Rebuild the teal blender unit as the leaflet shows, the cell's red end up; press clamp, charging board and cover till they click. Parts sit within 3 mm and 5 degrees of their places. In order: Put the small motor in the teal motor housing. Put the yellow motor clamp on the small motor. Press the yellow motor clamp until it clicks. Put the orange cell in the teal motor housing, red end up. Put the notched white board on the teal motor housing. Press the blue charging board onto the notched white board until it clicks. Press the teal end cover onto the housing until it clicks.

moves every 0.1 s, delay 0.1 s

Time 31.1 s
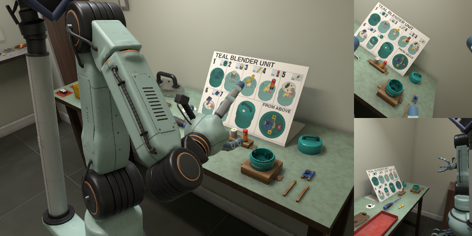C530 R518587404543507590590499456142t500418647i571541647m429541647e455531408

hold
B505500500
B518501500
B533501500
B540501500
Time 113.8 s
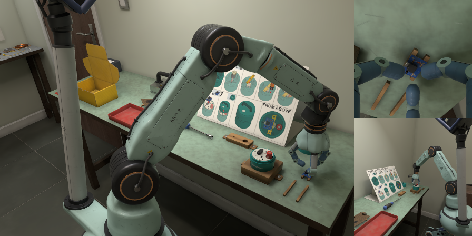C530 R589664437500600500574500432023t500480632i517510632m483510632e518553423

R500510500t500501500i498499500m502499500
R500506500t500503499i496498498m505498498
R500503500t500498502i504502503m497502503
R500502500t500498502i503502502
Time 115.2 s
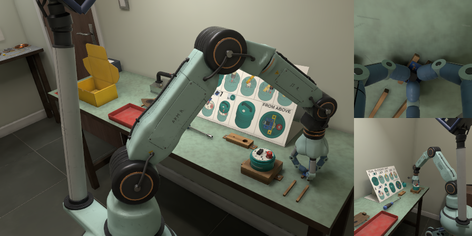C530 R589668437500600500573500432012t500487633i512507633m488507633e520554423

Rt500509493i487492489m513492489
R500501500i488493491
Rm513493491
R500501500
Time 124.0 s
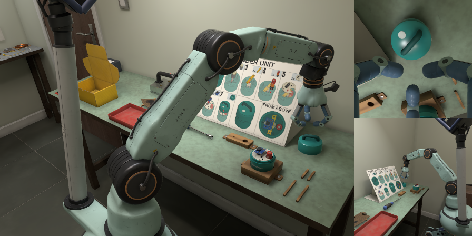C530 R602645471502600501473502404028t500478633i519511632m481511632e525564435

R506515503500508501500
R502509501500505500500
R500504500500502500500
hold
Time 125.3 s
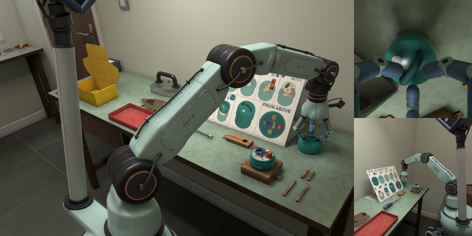C530 R604658471500600500463500407028t500478633i519511632m481511632e529570437

R500505500
hold
hold
R500500500
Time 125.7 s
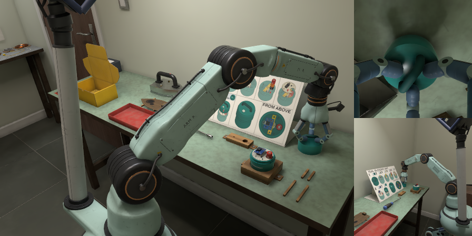C530 R604660471500600500463500407028t500478633i519511632m481511632e529571437

hold
Rt500506500i496498500m504498500
hold
Ri496498500m504498500
Rt500504500i496497500m504498500
Rt500503500i496497500m504497500
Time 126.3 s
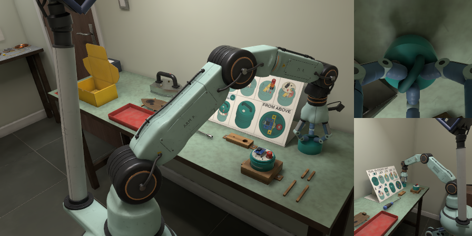C530 R604660471500600500463500407019t500483633i515509632m485509633e529571437

Rt500499500i496497500m504497500
Ri496497500m505497500
Ri495497499m505497499
Ri495497499m505497499
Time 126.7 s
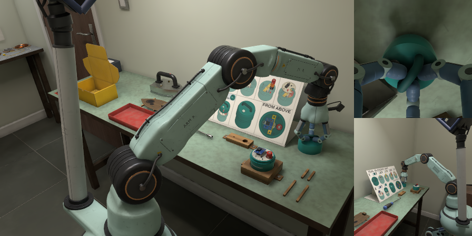C530 R604660471500600500463500407014t500482633i512507633m489507633e529571437

Ri495497499m505497499
Ri495497500m505497500
Rm505497500
Rt500502499i499499499m501498499
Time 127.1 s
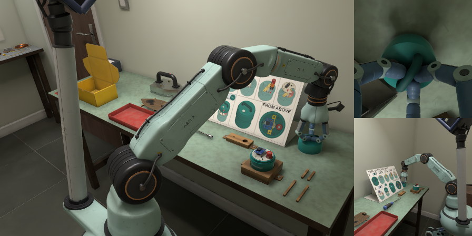C530 R604660471500600500463500407008t500482633i507505634m493505634e529571437

Rt500505497i496497495m504497495
Rt500507496i493496493m507495493
Rt500508496i492495493m508495493
hold
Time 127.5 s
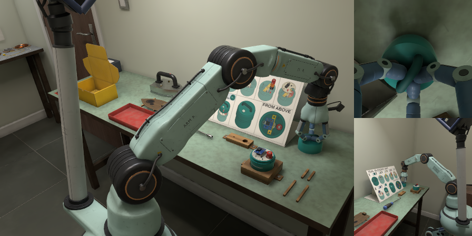C530 R604660471500600500463500407006t500483632i506504632m494504632e529571437

hold
R500493500500498500500
R499486499500495500500
R497483498500489500500
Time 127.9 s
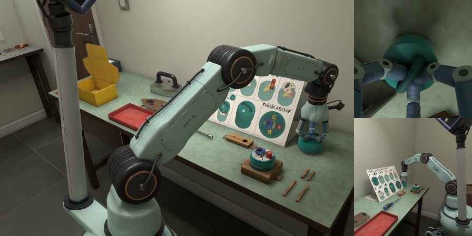C530 R604658471500600500465500406005t500484632i506504632m494504632e529571437

R496483497500482500500
R492482494499476500500
R488480491499472501500
R486480490500470501500
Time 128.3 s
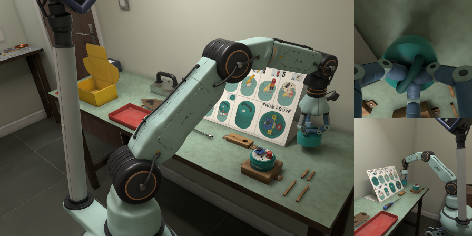C530 R601651469500600499494499400005t500484632i506504632m494504632e526566435

R485481489500469501500
R484483489499470500500
R483483488499470500500
R482484488500469501500
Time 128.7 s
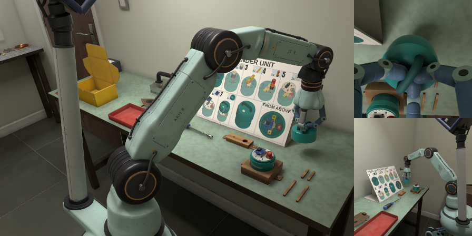C530 R594643465500600499540499408005t500484632i506504632m494504632e519557432

R482484488500469502500
R482485489499470502500
R481486489499471501500
R480486489500470501500
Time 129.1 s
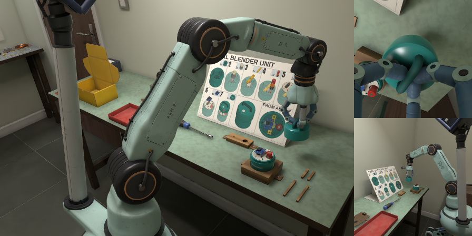C530 R585635459499600498580500440005t500484632i506504632m494504632e509547428

R479486490500469501500
R479488491500470501500
R478490491499470502500
R477492491499470502500
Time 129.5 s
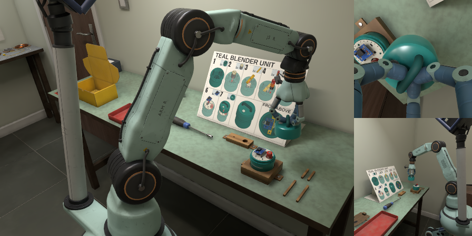C530 R577630455499600498597500477005t500484632i506504632m494504632e502542425

R476494492500469502500
R476497492500470501500
R476500492500470501500
R477505491500471502500
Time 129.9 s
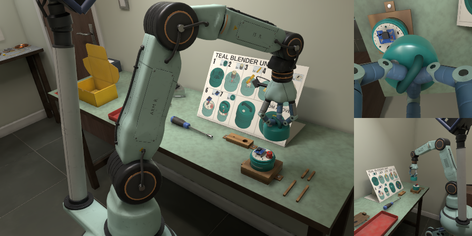C530 R566628452499600497597502523005t500484632i506504632m494504632e493537422

R479508491500472502500
R483511493500474502500
R487512495500478501500
R492512497500482501500
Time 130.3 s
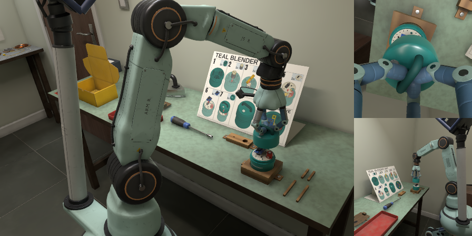C530 R558632449498600497580504560005t500484632i506504632m494504632e487534419

R496510498500486501500
R498508499500491501500
R499505500500495500500
hold
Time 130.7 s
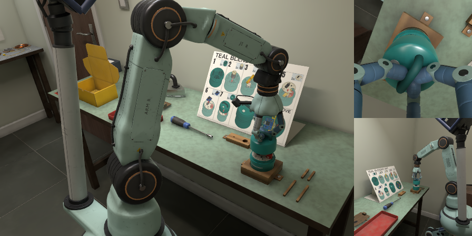C530 R556636448497600496567505574005t500484632i506504632m494504632e486534419

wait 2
R500501500
R500502500499500501500
R500504500
R500505500499500501500
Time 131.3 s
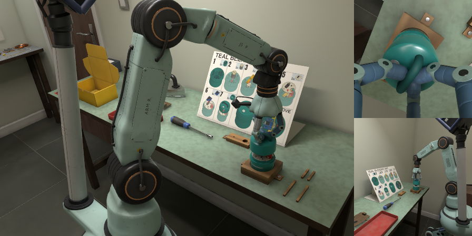C530 R556637448497600496566505575005t500484632i506504632m494504632e487535419

R500505499499500500500
R500505500499500500500
R500505500
R500505500
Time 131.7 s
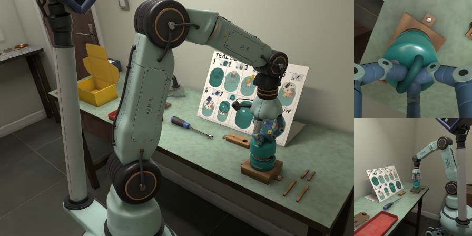C530 R555639448496600494566507575005t500484632i506504632m494504632e488535420

R500505500
R500505500
R500505500
R500505500499500500500
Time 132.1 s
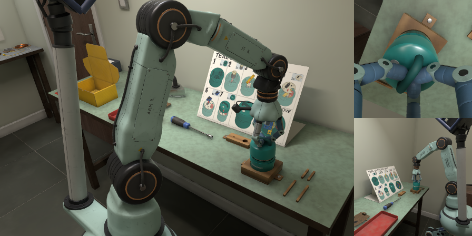C530 R556642448496600494566507575005t500484632i506504632m494504632e489536421

R500505500
R500505500
R500505500
R500505500
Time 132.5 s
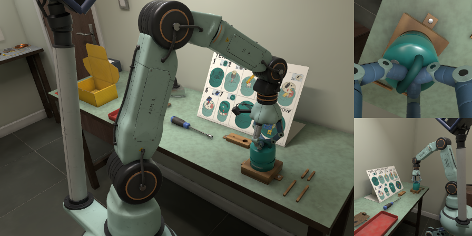C530 R556644448496600493566508575005t500484632i506504632m494504632e490536421

R500504500
R500503500
R500503500
Rt500506497
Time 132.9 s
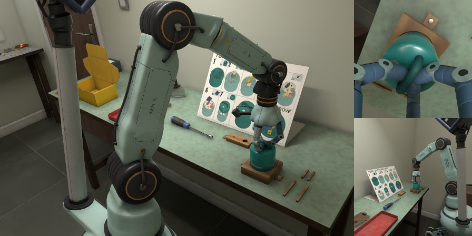C530 R556646448496600493566508575003t500485632i506504631m494504632e491537422

R500500500
hold
hold
hold
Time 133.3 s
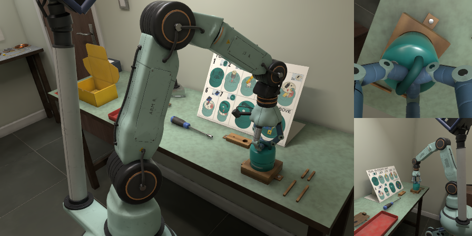C530 R556646448496600493566507575003t500485632i506503631m494503631e491537422

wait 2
R500502500
R500504500
R500506500
R500508500
R500510500
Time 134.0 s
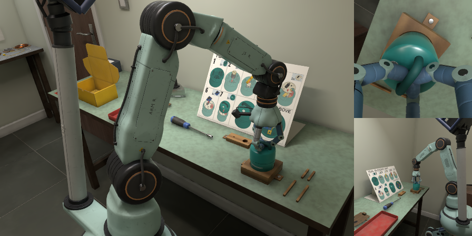C530 R556646448497600493566507575003t500485632i506503630m494503631e491537422

R500512500
hold
hold
R500507500
R499504500
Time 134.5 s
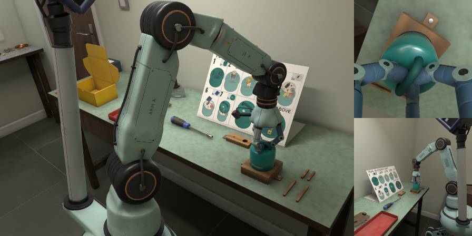C530 R556647448497600494566507575003t500485631i506503629m494503630e492537422

R499501500
R500499500
R500499500
Ri493496496
hold
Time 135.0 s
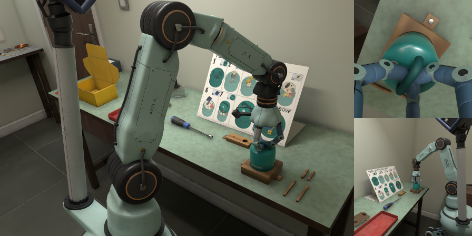C530 R556646448496600493566507575003t500485632i506503631m494503631e491537422

hold
R500499501t500504497i495497496m505497496
Rt500496500i505503500m495503500
R500498500t500488501i517510501m483510501
Rt500485500i520512501m480512501
R500498500t500487500i518510501m483510501
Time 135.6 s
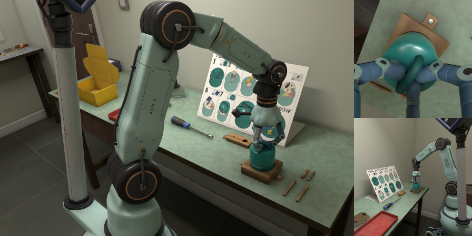C530 R556646448496600493566507575020t500478633i513508631m486508632e491537422

R500498500t500494500i509505501
R500495500m496502500
R500491500
R499482500501500500500
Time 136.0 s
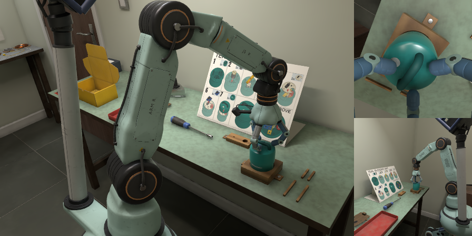C530 R556644448496600493566508575045t500469633i526515633m474515632e491536421

R497474499502500498500
R489467494504500494500
R480463489506500491500
R477467487507500490500
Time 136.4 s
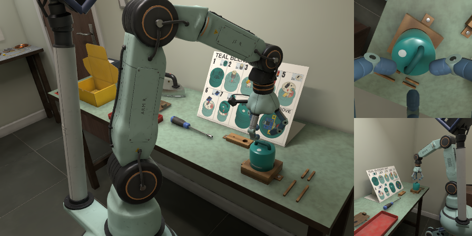C530 R552632446503600498566500575045t500469633i526515633m473515632e482533417

R478474488507500490500
R482480490506500492500
R487485492505500494500
R492491496503500496500
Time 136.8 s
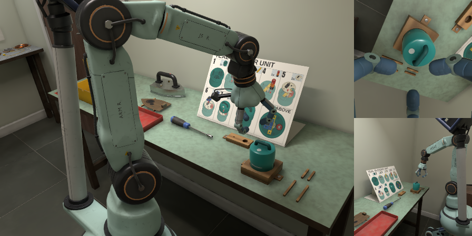C530 R544621442517598508565483574045t500469633i526515633m473515632e460529407

R496495498
R498498499500500500500
hold
hold
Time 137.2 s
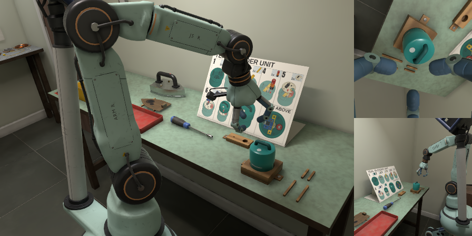C530 R542619441520598510565480573045t500469633i526515633m473515632e454529405

R500500500
hold
hold
hold
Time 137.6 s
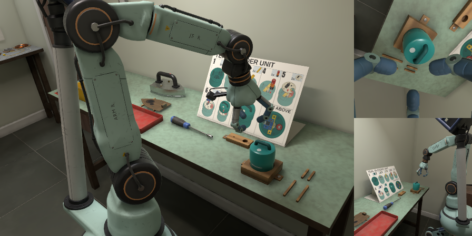C530 R542619441520598510565480573045t500469633i526515633m473515632e454529405

hold
hold
hold
hold
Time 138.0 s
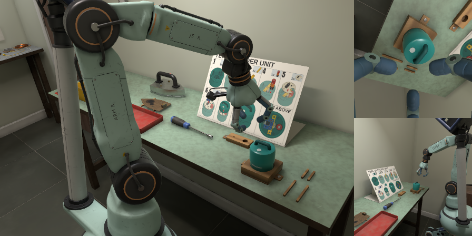C530 R542619441520598510565480573045t500469633i526515633m473515632e454529405

done
